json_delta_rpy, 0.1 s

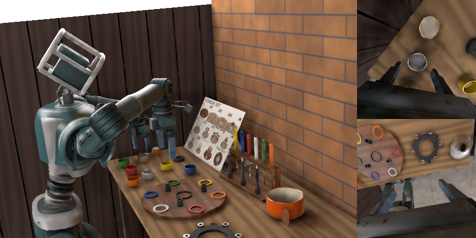R 295 -294 319, 0 0 -100, 0 -100 0, 110. L 397 487 71, 0 1 -100, 51 -86 0, 76. Base. Camera -104 -1618 803, 31 91 -27, 94 -34 -8

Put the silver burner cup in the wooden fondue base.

{"left": {"position": {"x": 1.6, "y": -0.3, "z": -7.1}, "rotation": {"roll": -0.1, "pitch": 0.3, "yaw": 0.0}}}
